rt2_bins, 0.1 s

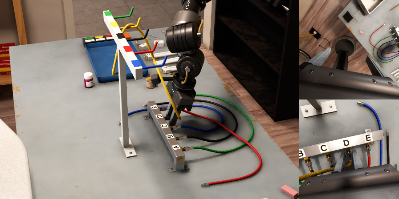R 406 -550 40, 11 -24 -96, -57 -81 14, 22. L 388 -20 408, 0 0 -100, 0 -100 0, 110. Camera 1438 222 892, -66 -55 -52, -63 77 -1

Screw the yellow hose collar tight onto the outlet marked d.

0 128 128 128 128 128 128 203 128 128 128 128 128 128 0
